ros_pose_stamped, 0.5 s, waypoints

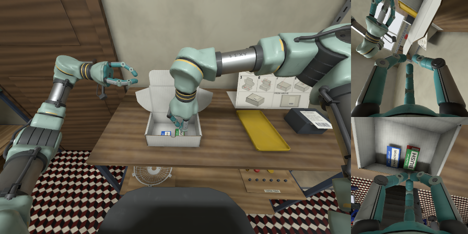R 458 -15 117, 15 5 -99, -32 -94 -10, 5, tips 0 -12 144, 8 5 144, -8 5 144. L 591 175 245, 1 -99 -16, 55 14 -82, 15, tips 0 16 147, 14 -8 147, -13 -7 147. Base. Head 1 42. Camera 110 3 472, 74 1 -67, 1 -100 0
right_pose: {position: {x: 0.4580, y: -0.0154, z: 0.1171}, orientation: {x: -0.983, y: 0.164, z: -0.072, w: 0.037}}
right_gripper: {position: 0.0048}
right_thumb: {thumb_x: 0.0000, thumb_y: -0.0121, thumb_z: 0.1442}
right_index: {index_x: 0.0084, index_y: 0.0050, index_z: 0.1436}
right_middle: {middle_x: -0.0081, middle_y: 0.0047, middle_z: 0.1437}
left_pose: {position: {x: 0.5908, y: 0.1746, z: 0.2448}, orientation: {x: 0.214, y: 0.732, z: -0.619, w: 0.189}}
left_gripper: {position: 0.0152}
left_thumb: {thumb_x: 0.0000, thumb_y: 0.0157, thumb_z: 0.1467}
left_index: {index_x: 0.0137, index_y: -0.0079, index_z: 0.1467}
left_middle: {middle_x: -0.0134, middle_y: -0.0074, middle_z: 0.1465}
base: {forward: 0.0000, left: 0.0000, turn_left: 0.000}
head: {pan: 0.011, tilt: 0.726}

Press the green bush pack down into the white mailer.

right_pose: {position: {x: 0.4680, y: -0.0173, z: 0.1191}, orientation: {x: -0.925, y: 0.367, z: -0.071, w: 0.068}}
right_gripper: {position: 0.0143}
right_thumb: {thumb_x: 0.0000, thumb_y: -0.0151, thumb_z: 0.1461}
right_index: {index_x: 0.0129, index_y: 0.0078, index_z: 0.1465}
right_middle: {middle_x: -0.0136, middle_y: 0.0075, middle_z: 0.1467}
left_pose: {position: {x: 0.5908, y: 0.1726, z: 0.2448}, orientation: {x: 0.186, y: 0.696, z: -0.670, w: 0.177}}
left_gripper: {position: 0.0155}
left_thumb: {thumb_x: 0.0000, thumb_y: 0.0160, thumb_z: 0.1461}
left_index: {index_x: 0.0130, index_y: -0.0078, index_z: 0.1464}
left_middle: {middle_x: -0.0142, middle_y: -0.0072, middle_z: 0.1464}
base: {forward: 0.0000, left: 0.0001, turn_left: 0.000}
